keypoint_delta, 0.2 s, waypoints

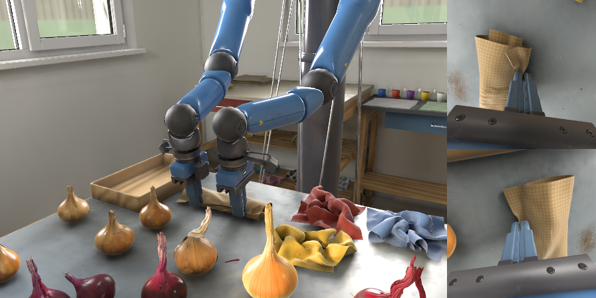R -86 432 907, 9 99 13, 53 -15 84, 2. L 23 431 845, 8 99 13, -52 15 -84, 2. Base. Camera 452, -1 31 95, 100 3 0

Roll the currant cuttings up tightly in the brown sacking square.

R497498495481503471509499515 L497499495482502472508498513 B500499500
